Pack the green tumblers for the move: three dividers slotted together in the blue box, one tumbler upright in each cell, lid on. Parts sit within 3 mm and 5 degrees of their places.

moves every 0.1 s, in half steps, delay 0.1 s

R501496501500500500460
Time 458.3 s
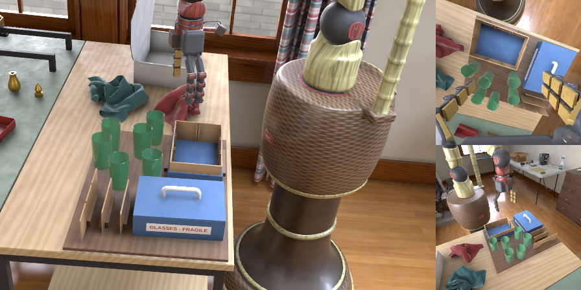C535 R494671556500600500536500407132e566536595

R493498496500498500460
R481498485500496500460
R465498469500490500500
R452496458500480500500
R442498450499472501460
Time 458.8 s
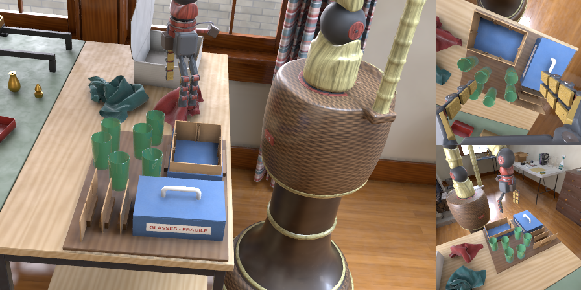C535 R489671551500600501541500409124e563537592

R438496446499466501460
R438496446499464501460
R438496446499464501460
R438496446499464501460
R438498446499462501460
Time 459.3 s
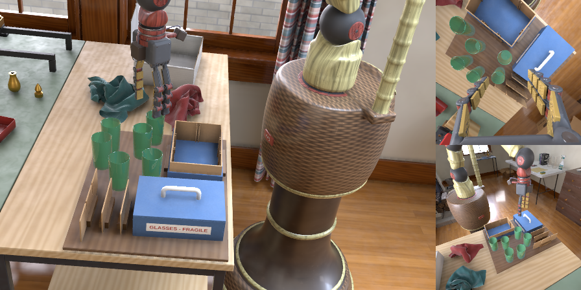C535 R473671537500600501565500424084e550545583

R438500446499462501460
R436504444499464501460
R438512446499464501468
R439520447499464501500
R443530452499462501500
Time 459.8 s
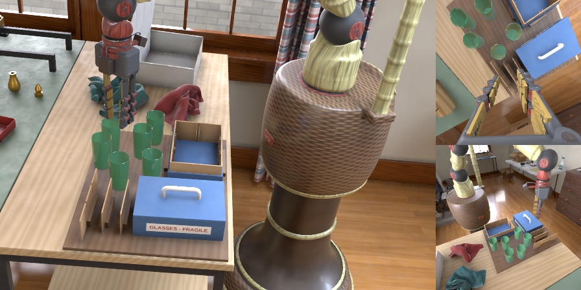C535 R455673519501600501589500454034e536558573

R447540456497462503500
R456552462497464503500
R464562468499464501500
R474576478499464501500
R483588485499468501500
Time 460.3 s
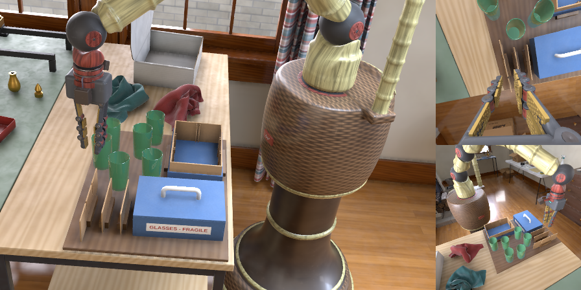C535 R442687508501600501599499487025e524576563

R492588494497478503500
R499584499
R503566503499498501500
R504548504
R501524504
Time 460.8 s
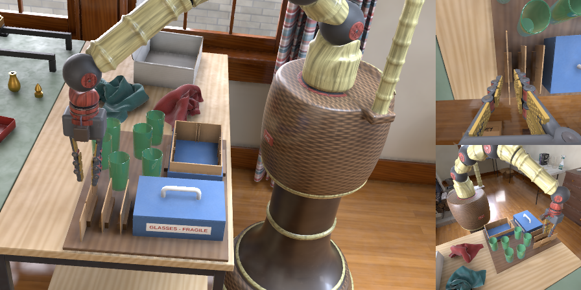C535 R440709506501600500600499501025e518590559

hold
hold
hold
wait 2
R503494503
R504492504
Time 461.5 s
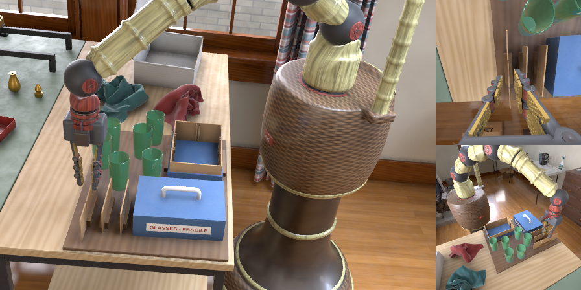C535 R440712506500600500600500501025e518591559

hold
hold
hold
R501512501
R501528501
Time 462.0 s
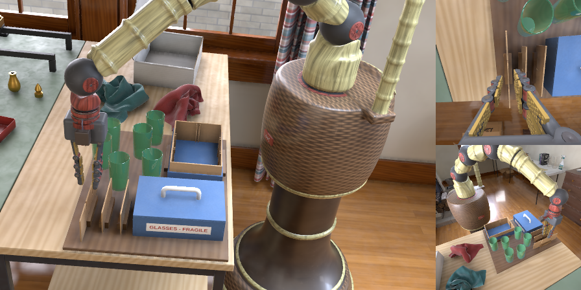C535 R441711506500600500600500501025e518591559

R501542501
R501544501499498501476
R503540503
R503528503
R501512501
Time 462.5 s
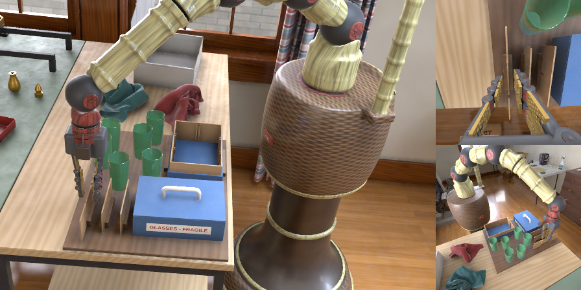C535 R441722506500600500600500502025e516597557

hold
hold
hold
hold
R503478503
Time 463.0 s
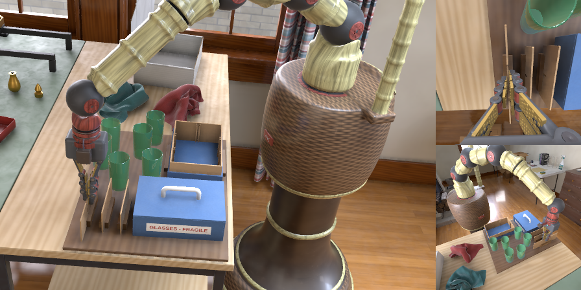C535 R441724506500600499600500501003e516599557

R503456503
R503428503
R503412506
R510400510
R521400522501500499500
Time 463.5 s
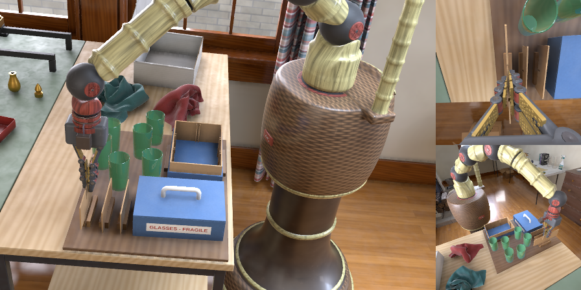C535 R441711506499600499600501501002e518590559

R543416542
R563438561
R576460574501502499500
R579472577504502499500
R580486579
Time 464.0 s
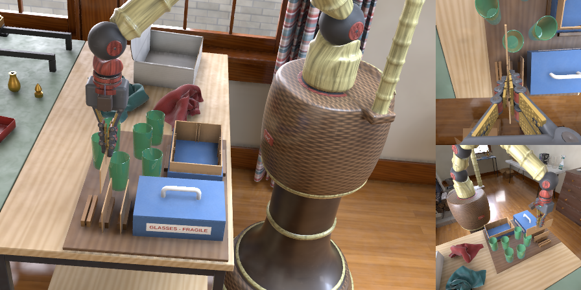C535 R453692518499600499600501501002e530568568

R580494579
R581498580
R581496580503500497500
R581496580
R580498579504500499500
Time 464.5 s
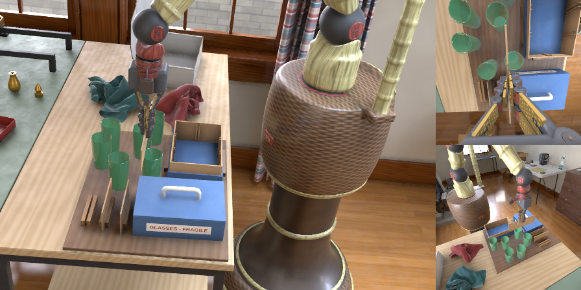C535 R474691539499600501600501501002e543553580

R580498579
R580500579
R580506579
R579516577
R568528566504500499500
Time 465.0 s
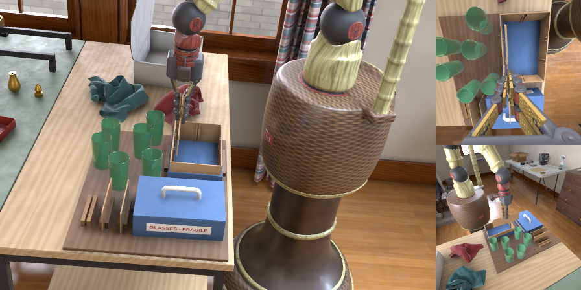C535 R495692560499600502600501501002e557543591

R552538550
R532540531
R515534516
R504518507
hold
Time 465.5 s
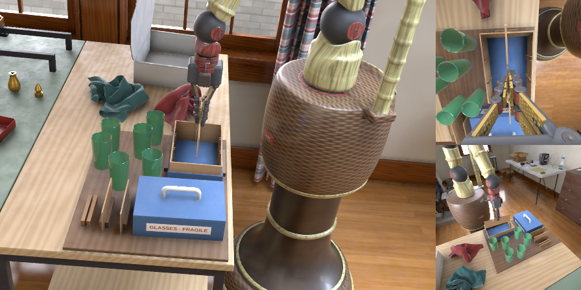C535 R506701572500600504600500501002e558544593

hold
hold
R501502501
R500508500
R500510500
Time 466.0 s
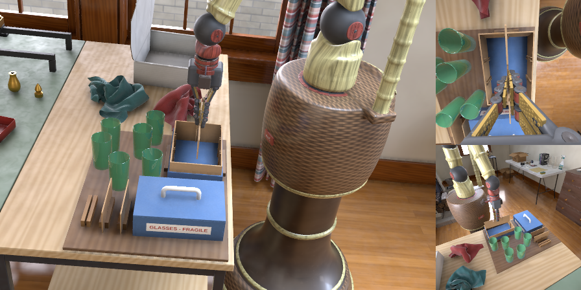C535 R506702572500600504600500501002e557545593

R501508501
R503508500
R503508500
R501508499
R501510501497500500500
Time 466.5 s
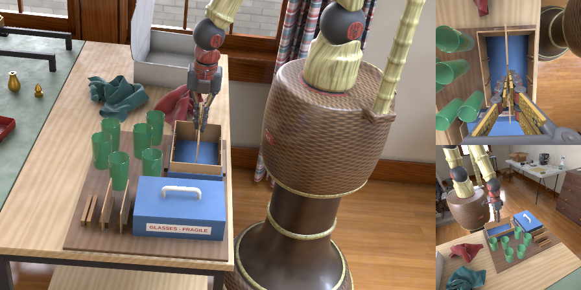C535 R506705571500600504600500501002e555546592

R501514504496500501500
R501518507496500501500
R501528507494500500500
R501540504494500500500
R501548504496500501500
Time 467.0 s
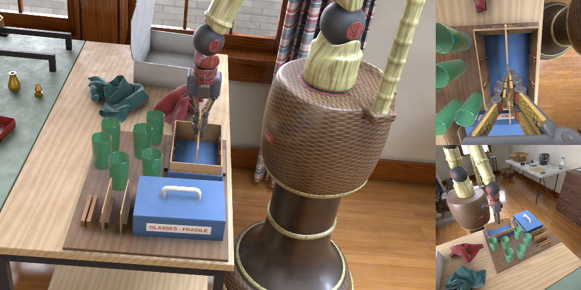C535 R506711572500600501600500501002e551549591

R500546503e459534486
R501538501e462530486
R503528503e471526489
R503516503
hold
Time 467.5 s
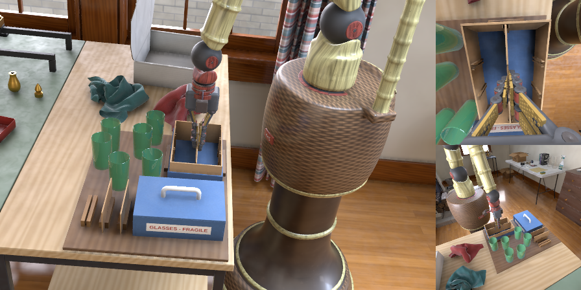C535 R506723572500600500600500501002e543556588

hold
R501500501500500500514
hold
hold
hold
hold
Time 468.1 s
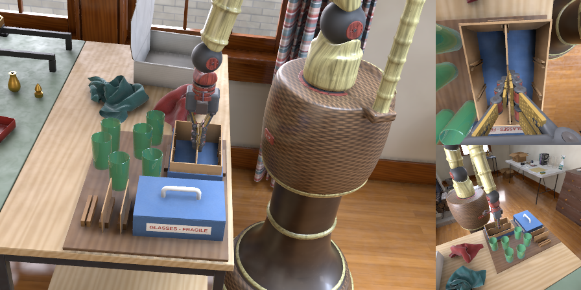C535 R506723572500600500600500501002e542557588

hold
hold
hold
R501486504
R501468504
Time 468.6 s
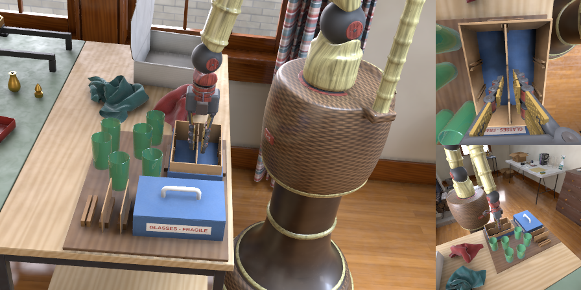C535 R506723572500600500600500501020e542557588

R501446501
R501428499
R488424478500500500493
R470434451
R452454427
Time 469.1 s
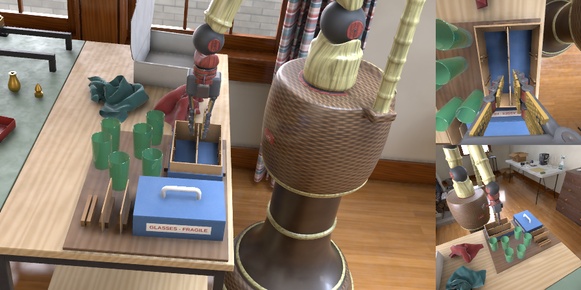C535 R505708569499600499600501501020e551548591

R447476415500500497500
R446488411
R447494412
R447494412
R447496412
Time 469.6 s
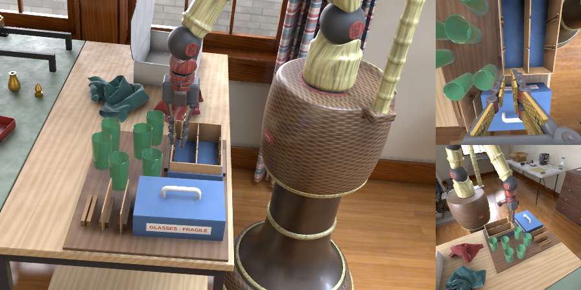C535 R492703547500600500600500501013e547551581

R447496412
R446498414
R446498414
R446498411
R447502412
